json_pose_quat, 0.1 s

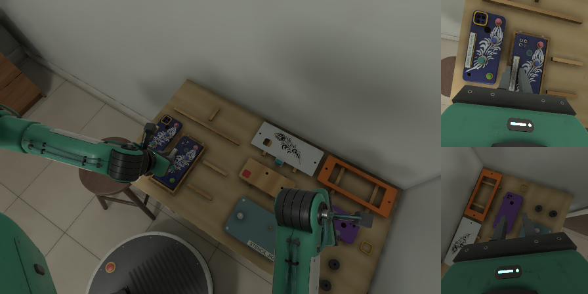R 628 -132 162, 49 -33 -81, -56 -83 0, 34. L 386 291 38, 47 21 -86, 42 -91 0, 18. Base. Camera 365 -61 804, 21 34 -91, 84 -55 -1
{"right": {"position": [0.628, -0.132, 0.162], "rotation": [0.090, 0.908, -0.282, 0.297], "gripper": 0.034}, "left": {"position": [0.386, 0.291, 0.038], "rotation": [0.055, -0.941, -0.209, -0.260], "gripper": 0.018}, "base": [0.000, 0.000, 0.000]}

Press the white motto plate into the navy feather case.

{"left": {"position": [0.387, 0.290, 0.043]}}
